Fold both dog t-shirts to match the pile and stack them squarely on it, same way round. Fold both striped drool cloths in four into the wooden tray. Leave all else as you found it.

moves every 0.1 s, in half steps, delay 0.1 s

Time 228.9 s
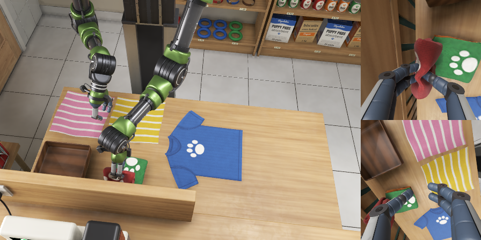C556 R428782445500600500540500592029t500476646i512522647m488522647e402741540 L449797385493593464518536591001t500509643i512489645m488492644e497732461

L508528540478500504500
L510530541478500504500
L508530540478500504500
L508530536479500505500
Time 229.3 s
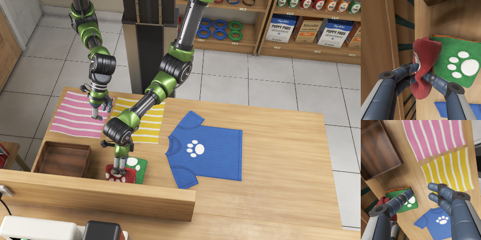C556 R428782445500600500540500592029t500476646i512522647m488522647e402741540 L450801391491588454517547587001t500509643i512489645m488492644e502738472

L507528533479500505500t500490496
L507522526484500505500
L505514521487500502500
L504508514m500508497
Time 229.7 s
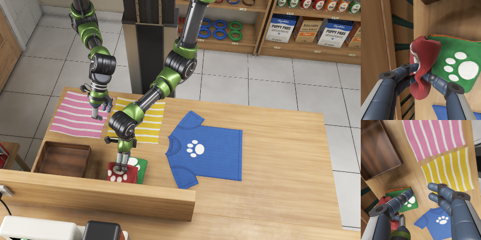C556 R428782445500600500540500592029t500476646i512522647m488522647e402741540 L451806395489583445516556581001t500508643i512489646m488491644e507742480

hold
hold
hold
hold
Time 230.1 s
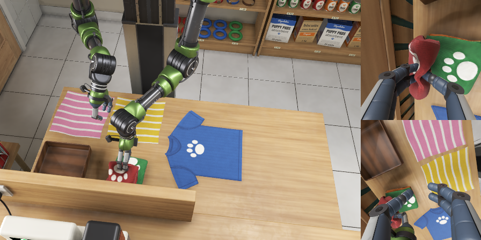C556 R428782445500600500540500592029t500476646i512522647m488522647e402741540 L452807397489581442516559579001t500508643i512489646m488492645e508743483

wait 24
L500494500
L499488497
L499476493497500501500
L498466490495500502500
L499454486492500503500
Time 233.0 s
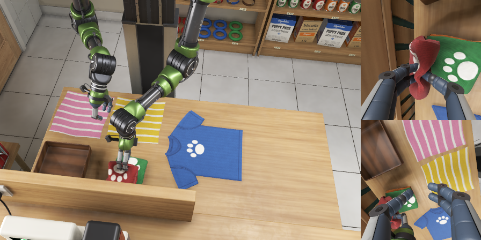C556 R428782445500600500540500592029t500476646i512522647m488522647e402741540 L451805396489581442516559579001t500508643i512489646m488492645e508743482

L498448483490500502500
L497442480490498502500
L496440478490498502500
L495440475489500503500
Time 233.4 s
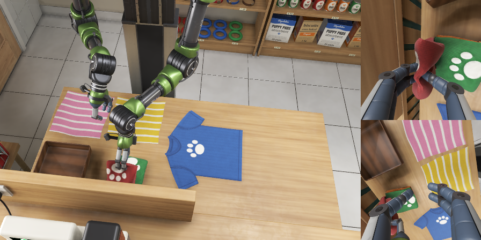C556 R428782445500600500540500592029t500476646i512522647m488522647e402741540 L451798394488578439515562577001t500508643i512489646m488491645e508743482

L497446476487500502500i500511496
L497454476487500502500
L497462476487500502500
L496470473487500502500
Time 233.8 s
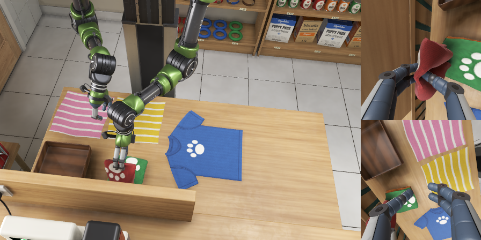C556 R428782445500600500540500592029t500476646i512522647m488522647e402741540 L450790390487574434514567573001t500508643i512489646m488491645e508742481

L494478472487500502500
L494484468487500502500
L494486465486500504500
L495488463485500503500
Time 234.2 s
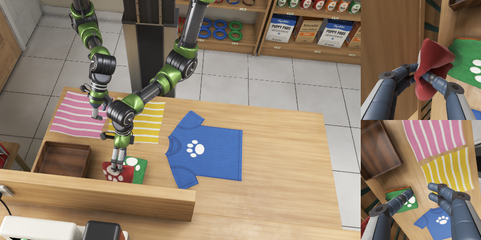C556 R428782445500600500540500592029t500476646i512522647m488522647e402741540 L449786385486570430513571569001t500508643i512489646m488491645e507742480

L493488462485500503500
L495490463485500503500
L494490465485500503500
L494492468486500501500
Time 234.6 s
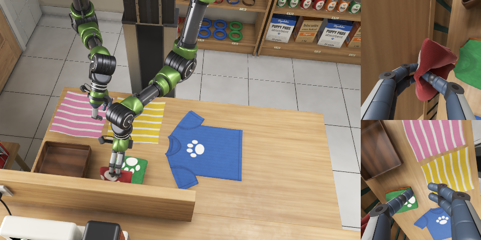C556 R428782445500600500540500592029t500476646i512522647m488522647e402741540 L448784379485564425512577563001t500508643i512489646m488491645e506741478

L494492472487500502500
L496496478490500502500t500490496
L499496484
hold
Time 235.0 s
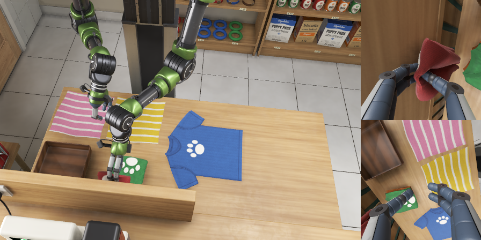C556 R428782445500600500540500592029t500476646i512522647m488522647e402741540 L447783374485559421511581558001t500508643i512489646m488491645e505741477

L502498496497500501500
hold
hold
Li500512495
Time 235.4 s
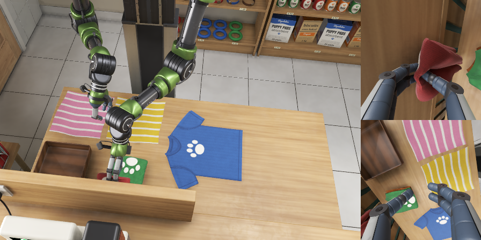C556 R428782445500600500540500592029t500476646i512522647m488522647e402741540 L447783372484557420511582556001t500508643i512489646m488491645e505741477

L501498503
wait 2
L502498505
L504498509
L509500518502498501500
L512500524503498499500
L515500533504498500500
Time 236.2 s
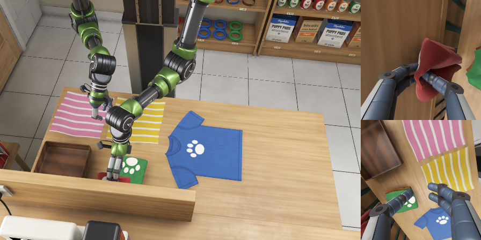C556 R428782445500600500540500592029t500476646i512522647m488522647e402741540 L447783373485557420511582556001t500508643i512489646m488491645e506741477

L518500539504498500500
L520502547504498500500
L524504553505496498500
L524502558505496498500
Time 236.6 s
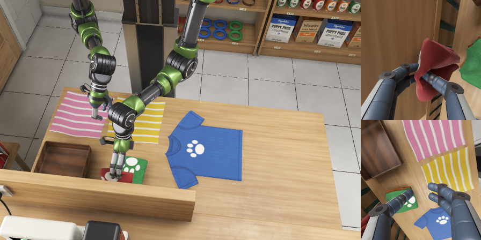C556 R428782445500600500540500592029t500476646i512522647m488522647e402741540 L450784378486560421510580559001t500508643i512489646m488491645e508742481

L528504562507496499500
L529502565507496499500
L532504569507494499500t500490495
L531504570508494497500
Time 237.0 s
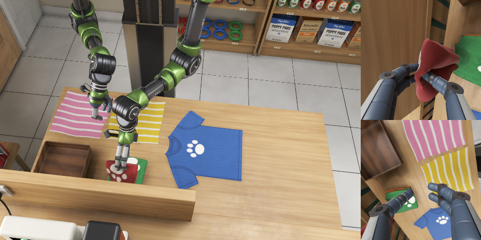C556 R428782445500600500540500592029t500476646i512522647m488522647e402741540 L453784387487562423510578561001t500508643i512489646m488491645e512744487

L532504571510494498500
L531502570510494498500
L532502571509494500500
L532502569507494499500
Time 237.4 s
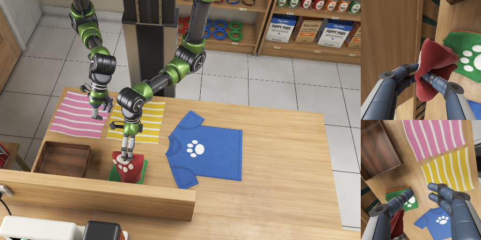C556 R428782445500600500540500592029t500476646i512522647m488522647e402741540 L458785398490566425508575565001t500508643i512489646m488491645e517746494

L533502567507494499500
L531502566510496498500
L533504567510494498500
L532502571512494499500
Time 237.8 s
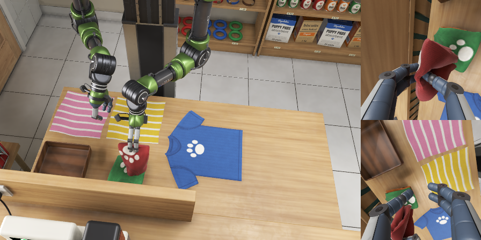C556 R428782445500600500540500592029t500476646i512522647m488522647e402741540 L463786408493569428507572569001t500508643i512489646m488491645e522746500

L537502576512492499500
L540502582513492500500
L543502586514492499500
L545502587514490499500
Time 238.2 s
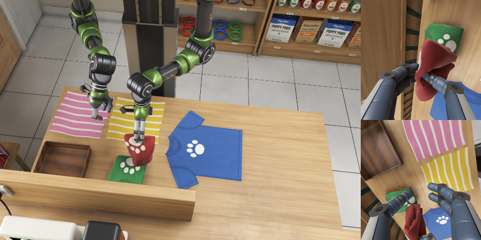C556 R428782445500600500540500592029t500476646i512522647m488522647e402741540 L468786419496573432504568573001t500508643i512489646m488491645e528746507

L545502587514490499500
L545502587516490499500
L543502586516490499500
L542502583516490499500
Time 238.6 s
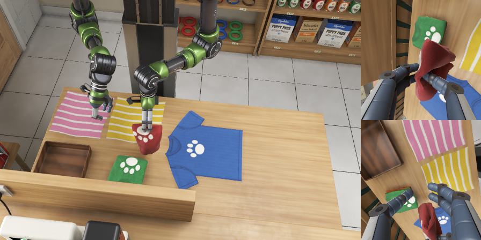C556 R428782445500600500540500592029t500476646i512522647m488522647e402741540 L475787433499578438501562578001t500508643i512489646m488491645e535745514

L541502580515490501500
L538502574513492500500
L534502568512492502500
L528502558511494501500
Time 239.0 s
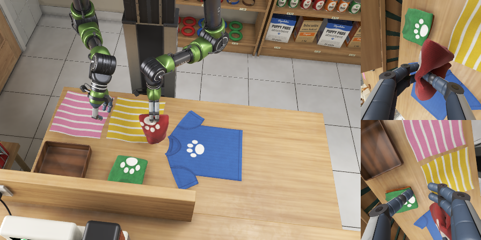C556 R428782445500600500540500592029t500476646i512522647m488522647e402741540 L481787445502583445497555583001t500508643i512489646m488491645e543743520

L524502549509494500500
L519500537507496499500
L514500525
L508500515504498500500
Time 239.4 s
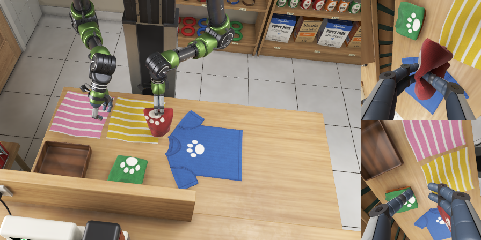C556 R428782445500600500540500592029t500476646i512522647m488522647e402741540 L485788454503586449494551586001t500508643i512489646m488491645e548741524

hold
hold
hold
hold
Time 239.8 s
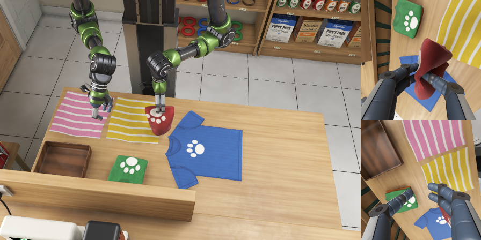C556 R428782445500600500540500592029t500476646i512522647m488522647e402741540 L486788455504587450493550587001t500508643i512489646m488491645e549741525

hold
hold
hold
L500500500
